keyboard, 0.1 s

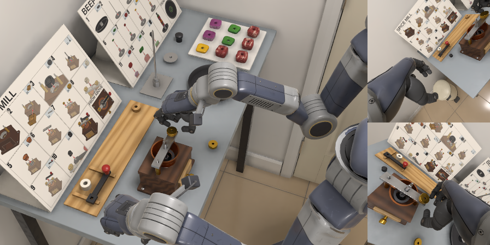R -26 998 801, 1 100 0, -93 1 36, 17, tips 17 25 107, 17 71 108, 6 43 74, -10 40 66, -21 39 59. L -113 915 468, 0 100 0, 74 0 -67, 52, tips 15 -13 124, 23 -80 126, 6 -80 125, -10 -40 66, -22 -39 60. Base. Camera 1127, -1 77 64, 100 1 0

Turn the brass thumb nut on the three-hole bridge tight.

R> a2 f1 w2 x1
